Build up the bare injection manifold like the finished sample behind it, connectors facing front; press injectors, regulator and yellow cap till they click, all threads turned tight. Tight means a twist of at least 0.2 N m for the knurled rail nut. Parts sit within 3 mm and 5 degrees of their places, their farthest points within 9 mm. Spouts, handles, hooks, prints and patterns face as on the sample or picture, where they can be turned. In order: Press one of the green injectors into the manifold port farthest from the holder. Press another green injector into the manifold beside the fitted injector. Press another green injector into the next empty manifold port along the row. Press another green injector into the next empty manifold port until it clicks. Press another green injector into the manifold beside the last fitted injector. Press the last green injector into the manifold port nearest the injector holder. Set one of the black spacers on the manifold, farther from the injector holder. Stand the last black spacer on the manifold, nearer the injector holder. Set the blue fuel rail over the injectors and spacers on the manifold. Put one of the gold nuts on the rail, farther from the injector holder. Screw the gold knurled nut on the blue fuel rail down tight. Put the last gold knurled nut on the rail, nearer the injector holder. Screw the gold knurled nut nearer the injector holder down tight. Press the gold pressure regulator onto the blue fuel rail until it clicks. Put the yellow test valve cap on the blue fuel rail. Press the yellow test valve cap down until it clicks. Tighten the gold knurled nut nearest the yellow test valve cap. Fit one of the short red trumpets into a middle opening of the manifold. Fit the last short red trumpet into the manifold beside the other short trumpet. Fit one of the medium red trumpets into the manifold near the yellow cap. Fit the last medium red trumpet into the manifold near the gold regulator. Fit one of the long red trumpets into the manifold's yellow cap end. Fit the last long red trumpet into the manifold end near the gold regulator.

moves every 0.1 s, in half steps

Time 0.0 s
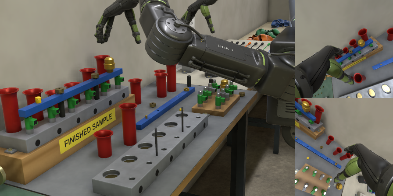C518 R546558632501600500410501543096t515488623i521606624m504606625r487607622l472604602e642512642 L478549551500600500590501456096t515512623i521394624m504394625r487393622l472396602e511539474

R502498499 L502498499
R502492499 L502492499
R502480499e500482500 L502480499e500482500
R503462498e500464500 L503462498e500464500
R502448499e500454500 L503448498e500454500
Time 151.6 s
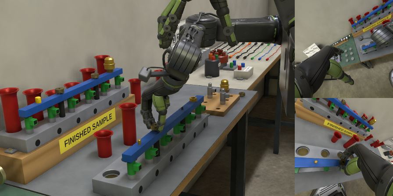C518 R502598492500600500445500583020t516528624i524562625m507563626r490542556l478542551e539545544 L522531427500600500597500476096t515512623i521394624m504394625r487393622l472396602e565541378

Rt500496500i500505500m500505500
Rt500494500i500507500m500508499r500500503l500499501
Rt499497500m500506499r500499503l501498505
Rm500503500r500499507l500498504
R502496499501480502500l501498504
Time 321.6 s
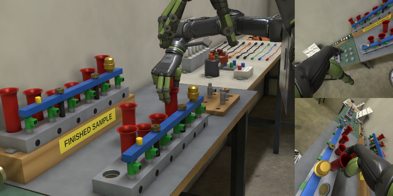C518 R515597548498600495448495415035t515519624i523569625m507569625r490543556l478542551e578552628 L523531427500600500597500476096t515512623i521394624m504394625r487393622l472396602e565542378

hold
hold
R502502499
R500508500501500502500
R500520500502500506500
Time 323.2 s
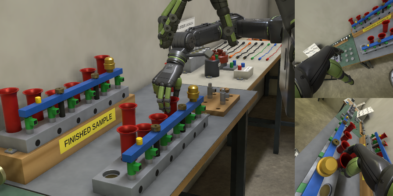C518 R514605548494600497448494415036t515518624i524570625m507569625r490543556l478542551e578555628 L523531427500600500597500476096t515512623i521394624m504394625r487393622l472396602e565542378

Rt500496500i500504500m500504500
Rt500491500i500513500m500514500r500499502l500499501
Rt500486500i500517500m500517500r500498504l501497503
Rt500491500r500499503l500499504
Rt500497500r500499506l500499503
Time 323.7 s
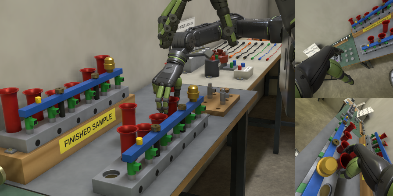C518 R514605548494600497448494415067t515505624i524587625m507586625r490541559l478540554e578555628 L523531427500600500597500476096t515512623i521394624m504394625r487393622l472396602e565542378

Rl501499505
Rr500499505
Rr500500502l501500504
Rr500500502l500500502
R503496501
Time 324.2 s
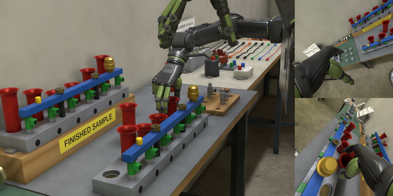C518 R514605548494600497448494415068t514505624i524588625m507588625r490540566l479539559e578555628 L522531427500600500597500476096t515512623i521394624m504394625r487393622l472396602e565542378

R503492501
R503486501
R503466501
R503444501t501499500i500501500m499502500
R500426500e493464498
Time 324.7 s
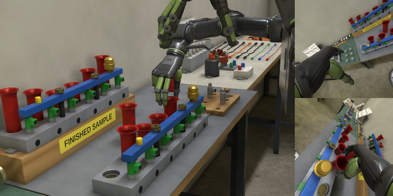C518 R514599548494600497448494415068t515505624i524589625m507588625r490540566l479539560e578553628 L522531427500600500597500476096t515512623i521394624m504394625r487393622l472396602e565542378

R492420497t500499500
R467434487501500497500
R438456475
R408476463502502495500
R389488458503502492500
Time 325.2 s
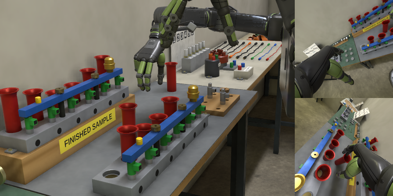C518 R499584542498600499447498415070t515504624i524589625m506589625r490540566l479539560e566546620 L523531427500600500597500476096t515512623i521394624m504394625r487393622l472396602e565542378

R394502460504500494500e418490416
R413514465503500497500
R445522481
R474526493
R492520501
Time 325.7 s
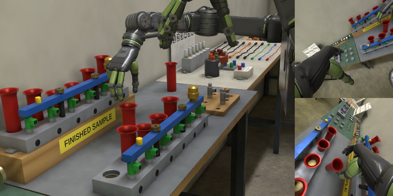C518 R482589535501600500447501415070t515504624i524589625m506589625r490540566l479539560e551547604 L523531427500600500597500476096t515512623i521394624m504394625r487393622l472396602e565542378

R501510502
hold
R503500501
hold
hold
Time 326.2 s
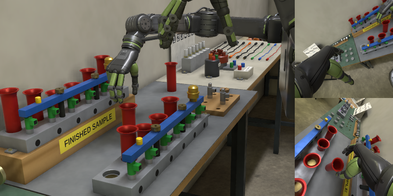C518 R482590535501600500447501415070t515504624i524589625m506589625r490540566l479539560e551548604 L522531427500600500597500476096t515512623i521394624m504394625r487393622l472396602e565542378

R503502501
R503510501
R503528501
R503544501
R503552501
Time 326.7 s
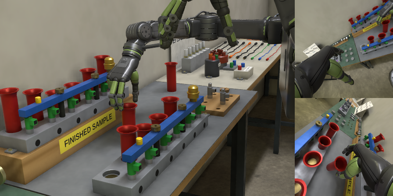C518 R482598535501600500447501415070t515504624i524589625m506589625r490540566l479539560e551551604 L523531427500600500597500476096t515512623i521394624m504394625r487393622l472396602e565542378

R503548501t500506500i500494500m500495500
R503532501
R503514501t500506500i500494500m500495500
Rt500505500i500495500m500495500
Rt500504500i500495500m500495500
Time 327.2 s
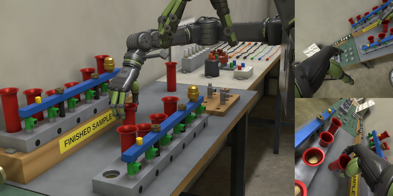C518 R482604535500600500447500415056t515511624i524582625m506583625r490540566l479539560e551555604 L523531427500600500597500476096t515512623i521394624m504394625r487393622l472396602e565542378

Rt500504500i500495500m500496500
Rt500504500i500495500m500496500
Rt500504500i500495500m500496500
Rt500504500i500495500m500496500
Rt500504500i500495500m500496500
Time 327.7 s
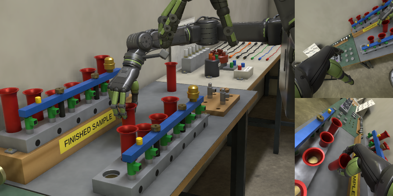C518 R482604535500600500447500415041t515518624i524573625m506576625r490540566l479539560e551555604 L523531427500600500597500476096t515512623i521394624m504394625r487393622l472396602e565542378

Rt500504500i500495500m500496500
Rt500504500i500495500m500496500
Rt500499500i499500500m500496500
Rm500496501
Rt500503499i500497499m501500500
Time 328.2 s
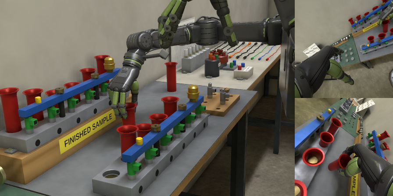C518 R482604535500600500447500415038t515517624i523571626m506571625r490540566l479539560e551555604 L523531427500600500597500476096t515512623i521394624m504394625r487393622l472396602e565542378

Rt501510499i500495499m500499499r500500498l500501498
Rt500509499m500500499r500500497l501500497
Rt500506500r500500497l501500497
Rt500506499m500498499r500500497l501500497
Rt501507499i499495499m500497499r500500497
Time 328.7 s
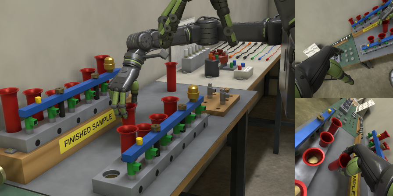C518 R482604535500600500447500415036t515520624i524570625m506572625r490540562l479539556e551555604 L523531427500600500597500476096t515512623i521394624m504394625r487393622l472396602e565542378

Rt501508499r500500497l500500498
Ri499494499r500500497l500500498
Rl500501498
Rt501508499r500501498l500501498
Rt502509499m500497499r500501498
R501494502l500501499
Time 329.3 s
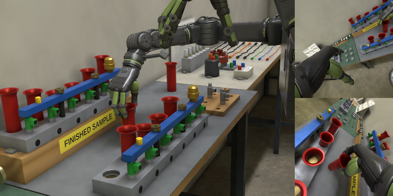C518 R482604535500600500447500415036t515520624i524570625m506571625r491541558l479540552e551555604 L523531427500600500597500476096t515512623i521394624m504394625r487393622l472396602e565542378

R498488501r499501498l500501499
R487474499i499493499
R469462493t500509498m500496499r499501499l500501499e479478469
R442456473t500510498r500502499e462476436
R423456451498500501500t501511498e448480400
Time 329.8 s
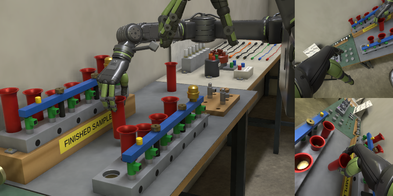C518 R472596531501600500447500415035t515520624i524570626m506571625r490543556l478542551e547551597 L523531427500600500597500476096t515512623i521394624m504394625r487393622l472396602e565542378

R425464424e447486377
R439468404e458480362
R462472388499500503500e471478365
R484472384
R504474380497500503500
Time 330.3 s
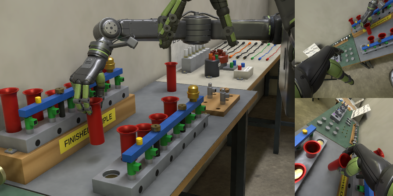C518 R460589503501600498447499415035t515520624i524570626m506571625r490543556l478542551e537546563 L522531427500600500597500476096t515512623i521394624m504394625r487393622l472396602e565541378

R520480381
R534484384499500503500
R544490388499500503500
R548500404
R549506423e506494476
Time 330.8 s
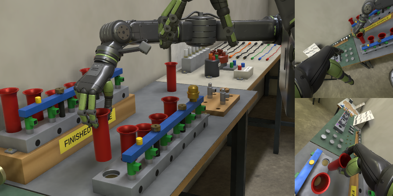C518 R469587474499600497447498415035t515520624i524570626m506571625r490543556l478542551e538545546 L523531427500600500597500476096t515512623i521394624m504394625r487393622l472396602e565541378

R539514450
R526516473
R513512490
R506506500
R503500503
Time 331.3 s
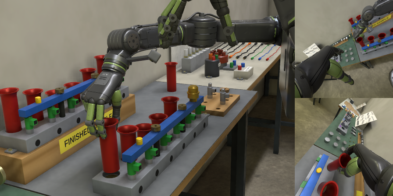C518 R474591468499600498447498415035t515520624i524570626m506571625r490543556l478542551e538545545 L522531427500600500597500476096t515512623i521394624m504394625r487393622l472396602e564541378

hold
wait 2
R505500502499500503500
R505506502
R506514504499500503500
R503522503
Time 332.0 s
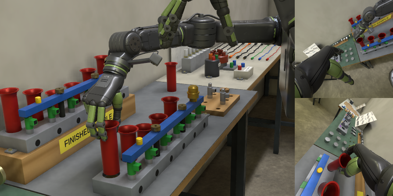C518 R474593468498600497448496415035t515520624i524570626m506571625r490543556l478542551e538546547 L523531427500600500597500476096t515512623i521394624m504394625r487393622l472396602e564542378

R503522503501500502500
R504518500
hold
R503502503
hold
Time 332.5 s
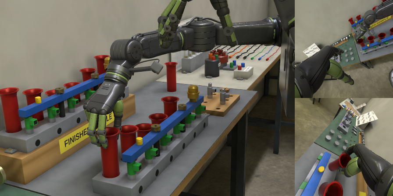C518 R474597468497600497448496415035t515520624i524570626m506571625r490543556l478542551e538549547 L523531427500600500597500476096t515512623i521394624m504394625r487393622l472396602e564542378

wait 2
R503498501t500508499i499494499m500497500
Rt500503500i500498500m500499500
Rt500499500i500501500m500501500
Rt500497500i500503500m500503500
Rt500495500i500505500m500505500
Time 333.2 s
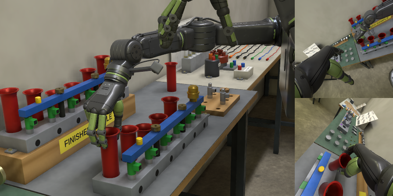C518 R474597468497600497448496415040t515518624i524573626m506573625r490543556l478542551e538549547 L522531427500600500597500476096t515512623i521394624m504394625r487393622l472396602e564542378

Rt500485500i500518499m500516500r500498504l500498504
Rt500488500i500515499l500499503
Ri500510500r500498506l501498505
Rl500500503
Rr500500504l500500503
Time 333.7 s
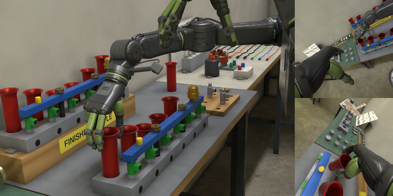C518 R474597468497600497448496415069t515505624i524589626m506588625r490541562l478540556e538549547 L523531427500600500597500476096t515512623i521394624m504394625r487393622l472396602e564542378

Rr500500502l500500502
Rr500500502
R503496503r500500502l501500501
R503492501l501500501
R503484501
R504462500l500499501
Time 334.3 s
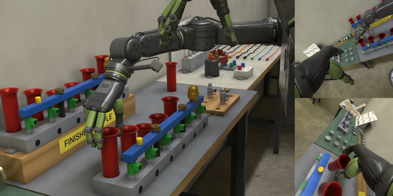C518 R474595468497600497448496415069t515505624i524589626m506588625r490541566l479540559e538548547 L522531427500600500597500476096t515512623i521394624m504394625r487393622l472396602e564542378

R505444507m500501500
R509440522
R513448544
R520464578500502500500e498472587
R527478607500504500500e503478617
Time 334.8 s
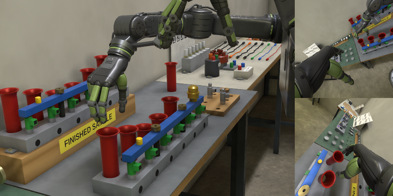C518 R477583480497600498447496415069t515505624i524589626m506589625r490541566l478539559e538541558 L522531427500600500597500476096t515512623i521394624m504394625r487393622l472396602e564541378

R530490626500506500500e514486630
R533496629499508498500e526492627
R533498629499508498500
R533500627501510497500
R533502627501512497500
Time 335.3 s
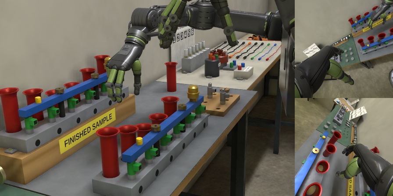C518 R484582514497600498440496420069t515505624i524589626m506589625r490541566l478539559e545539592 L523531427500600500597500476096t515512623i521394624m504394625r487393622l472396602e565542378

R532500629501514497500e558496598
R532498629501514497500
R532498629502514499500
R532500625502516499500
R531500628501518497500e575508570
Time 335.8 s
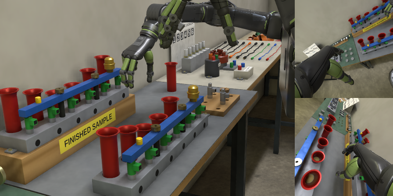C518 R492582548497600499429497430069t515505624i524589626m506589625r490541566l478539559e563540617 L523531427500600500597500476096t515512623i521394624m504394625r487393622l472396602e565542378

R533498627501516497500e578502562
R533498627501516497500e580502555
R531500628499518498500
R530500626499518498500
R530500626501518497500
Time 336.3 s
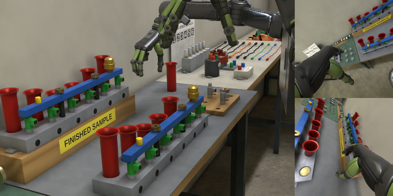C518 R499583579498600499420498441069t515505624i524589626m506589625r490541566l478539559e584542631 L523531427500600500597500476096t515512623i521394624m504394625r487393622l472396602e565542378

R530498626502518499500
R532498625502518499500e569504522
R533498627501516497500
R530498626501516497500
R530500626500514500500
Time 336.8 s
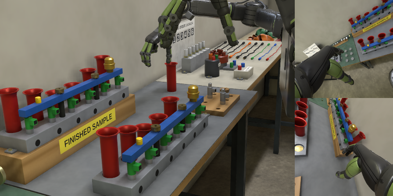C518 R507583616500600500411500455069t515505624i524589626m506589625r490541566l478539559e601545637 L523531427500600500597500476096t515512623i521394624m504394625r487393622l472396602e565542378

R530498626500514500500
R531498628502514499500
R530498626502512499500e513496501
R532500625502510499500
R530500626500508500500
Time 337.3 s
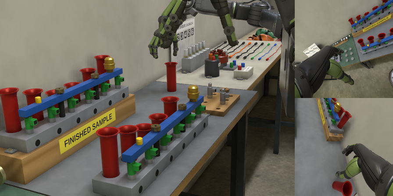C518 R515583650500600500406500465069t515505624i524589626m506589625r490541566l478539559e607546638 L523531427500600500597500476096t515512623i521394624m504394625r487393622l472396602e565542378

R529502622500506500500
R526510610502506499500
R524518594
R516526562
R509526533
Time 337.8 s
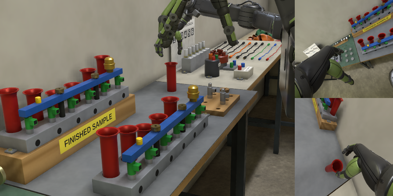C518 R520588674500600499405500468069t515505624i524589626m506589625r490541566l478539559e598547636 L523531428500600500597500476096t515512623i521394624m504394625r487393622l472396602e565542378

R505518513
R503508503
R502502499
hold
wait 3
R501496497
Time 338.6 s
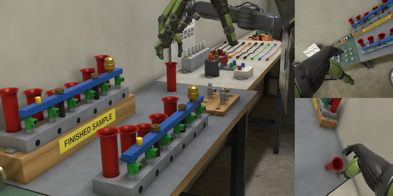C518 R521590675500600500405500468069t515505624i524589626m506589625r490541566l478539559e597548636 L523531428500600500597500476096t515512623i521394624m504394625r487393622l472396602e565542378

R500496496
R500496496
hold
hold
R502502499
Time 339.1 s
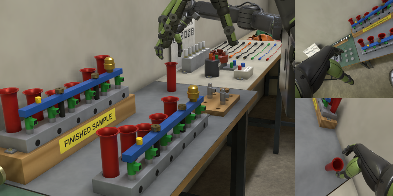C518 R520590675500600500405500468069t515505624i524589626m506589625r490541566l478539559e597548636 L523531428500600500597500476096t515512623i521394624m504394625r487393622l472396602e565542378

R501508497
R501528497499502498500
R501546497
R502552499e503514501
R502546499t500506500i500497499m500495500e503508501
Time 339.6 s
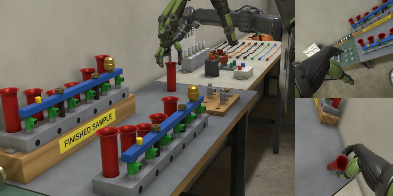C518 R520600675501600499405501469069t515505624i524589626m506589625r490541566l478539559e597551636 L523531428500600500597500476096t515512623i521394624m504394625r487393622l472396602e565542378

R502530499e500506500
R501514497t500505500i500495500m500495500e500506500
R501502497t500505500i500494500m500495500e498504501
Ri500494500m500495500
R502498499t500504500i500495500m500495500
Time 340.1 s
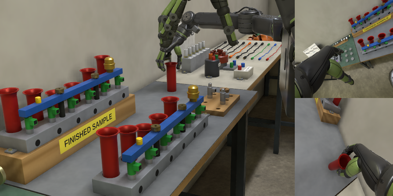C518 R520604674501600499405501469052t515513624i524580625m506580625r490541566l478539559e597552636 L523531428500600500597500476096t515512623i521394624m504394625r487393622l472396602e565542378

Rt500504500i500495500m500495500
Rt500504500i500495500m500495500
Rt500504500i500495500m500495500
Rt500504500i500495500m500496500
Rt500504500i500496500m500496500
Rt500504500i500496500m500496500
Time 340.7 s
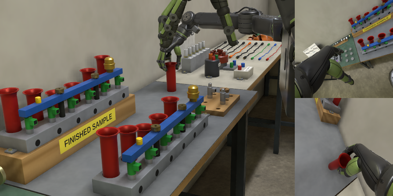C518 R520604675501600499405501469039t515519624i524572625m506573625r490541566l478539559e597552636 L523531428500600500597500476096t515512623i521394624m504394625r487393622l472396602e565542378

Rt500499500i500501500m500496500
Rt500502500i499499500m501500500
Rt500507499i499497499m500499499r500500499l501500499
Rt501512498i499495499m500497499r500500497l501500497
Rt501510498m500496499
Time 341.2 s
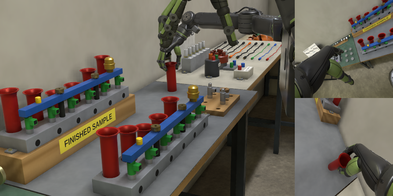C518 R520604675501600499405501469036t515521624i524572625m506571625r490541564l479539558e597552636 L523531428500600500597500476096t515512623i521394624m504394625r487393622l472396602e565542378

Rt501510498i500494499m500495498r500500497l501500497
R501492497r500500497
R500486496m500495499l500500498
R500472485i499494499r500500497l500500498
R504460466500498500500l500500498
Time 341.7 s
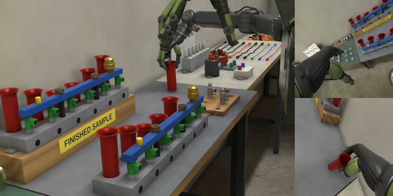C518 R520601673501600499405501469035t515521624i524572625m506571625r490540560l479539554e599551636 L523531428500600500597500476096t515512623i521394624m504394625r487393622l472396602e565542378

R504458434501494502500t501511498r500501497l500501498
R505462403501488502500
R505470382498482501500
R505476376498478501500r499501498l500501499
R504482374498474501500
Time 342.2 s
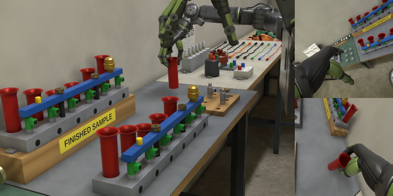C518 R522593649500600500409500458035t515521624i524572625m506571625r490542557l479540552e613549638 L523531428500600500597500476096t515512623i521394624m504394625r487393622l472396602e565542378

R504484374498470501500
R504484374498468501500e504494499
R504482374496468501500e493494498
R505482376496466501500e484494498
R506486377497466499500e476496499
